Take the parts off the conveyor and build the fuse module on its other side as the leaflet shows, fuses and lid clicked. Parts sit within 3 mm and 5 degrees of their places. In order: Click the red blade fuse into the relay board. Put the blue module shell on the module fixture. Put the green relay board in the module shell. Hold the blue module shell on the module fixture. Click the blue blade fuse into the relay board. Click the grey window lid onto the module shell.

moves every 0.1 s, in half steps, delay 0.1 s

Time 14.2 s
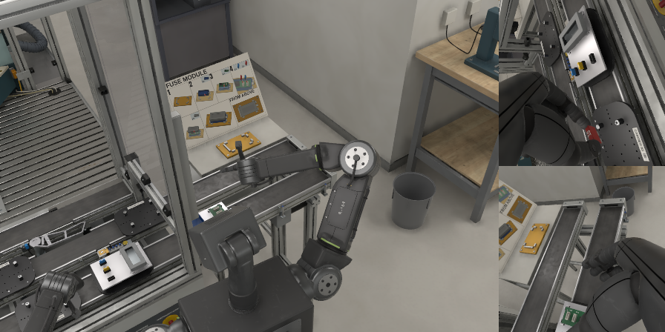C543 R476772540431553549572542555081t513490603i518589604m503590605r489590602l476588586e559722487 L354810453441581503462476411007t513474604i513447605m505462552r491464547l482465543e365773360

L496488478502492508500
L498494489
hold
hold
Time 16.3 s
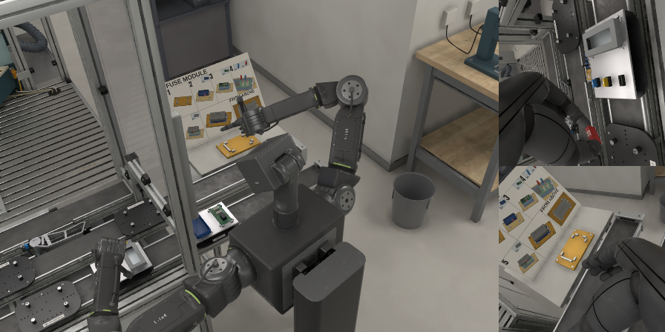C543 R472772596421553530556543571081t513490603i518589604m503590605r489590602l476588586e565722561 L375808477439578485492475404007t513474604i513447605m505462552r491464547l482465543e411772387

B529453529
B525459525
B521465521
B517472517
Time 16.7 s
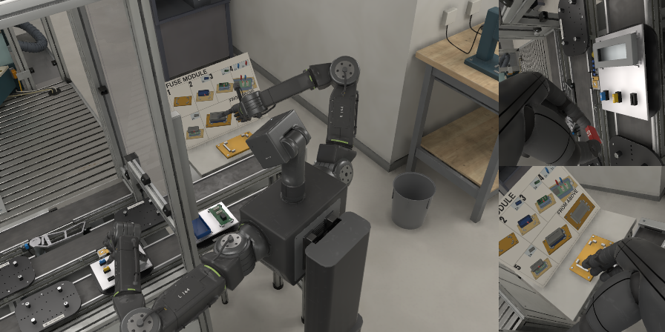C543 R468772613418553524549543576081t513490603i518589604m503590605r489590602l476588586e563722588 L381808487440578480500475403007t513474604i513447605m505462552r491464547l482465543e425772401

B513480513
B507488507
hold
hold
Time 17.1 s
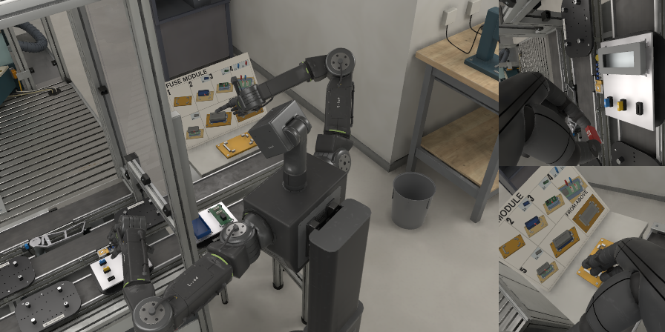C543 R465772620418553521547543577081t513490603i518589604m503590605r489590602l476588586e562722600 L383808491441578478503474403007t513474604i513447605m505462552r491464547l482465543e431772407

hold
hold
hold
hold
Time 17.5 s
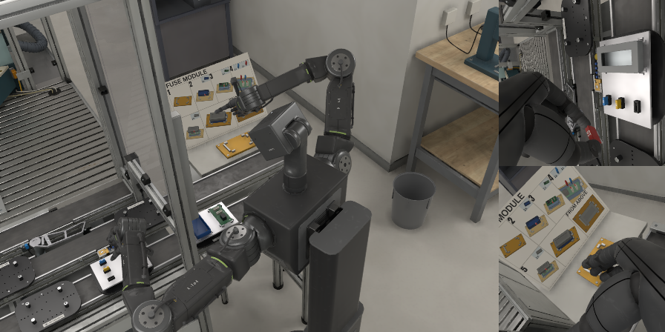C543 R465772619418553521547542577081t513490603i518589604m503590605r489590602l476588586e562722600 L383808490441578478503475403007t513474604i513447605m505462552r491464547l482465543e431772407

hold
hold
hold
hold
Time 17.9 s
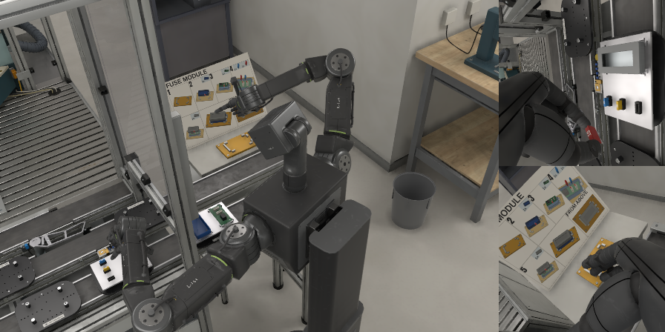C543 R465772619418553521547542577081t513490603i518589604m503590605r489590602l476588586e562722600 L383808490441578478503475403007t513474604i513447605m505462552r491464547l482465543e431772407

hold
hold
hold
Rr500497501
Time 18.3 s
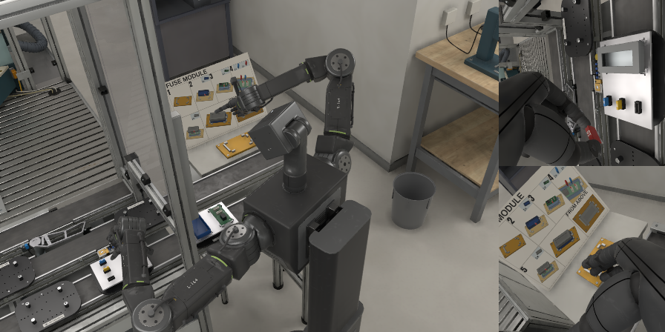C543 R465772619418553521547542577081t513490603i518589604m503590605r489590602l476588586e561722600 L383808490441578478503475403007t513474604i513447605m505462552r491464547l482465543e431772408

Ri501500500m501500500r500480500l501490505
Ri502500500r501451484l504464503
Rm502500500r502450462l506447484
Rr502468457l505458462
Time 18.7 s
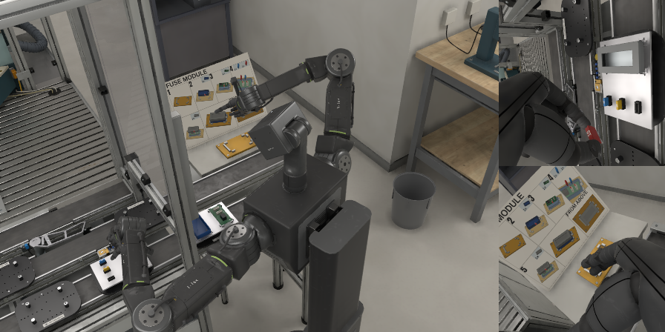C543 R465772619418553521547542577081t513490603i519589604m504590605r490552595l479563592e561722600 L383808490441578478503475403007t513474604i513447605m505462552r491464547l482465543e431772407

Rr501491472l502482463
hold
Rl500500495
Rr500500498l500500498
